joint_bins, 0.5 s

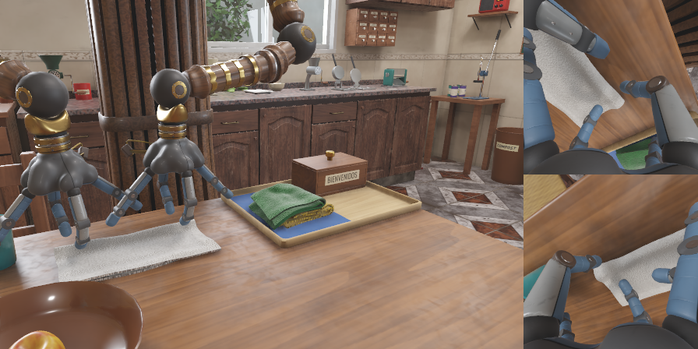R joints 91 48 -136 105 35 -69 25, 393 -313 46, -1 2 -100, 95 30 0, 53, tips 0 -36 179, 146 0 157, 0 37 179, -146 0 158. L joints 28 29 -108 90 28 -80 87, 391 -94 47, 0 -3 -100, -99 -16 0, 53, tips 0 37 179, 146 0 157, 0 -36 179, -144 0 159. Torso joints 608. Base. Camera 1168 -297 389, -83 46 -30, 48 87 0

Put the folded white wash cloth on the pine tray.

127 135 131 142 132 120 127 80 128 126 128 128 128 128 128 131 128 128 128 128 141 134 121 148 131 115 130 80 128 131 128 128 128 128 128 125 128 128 128 128 128 128 128 128
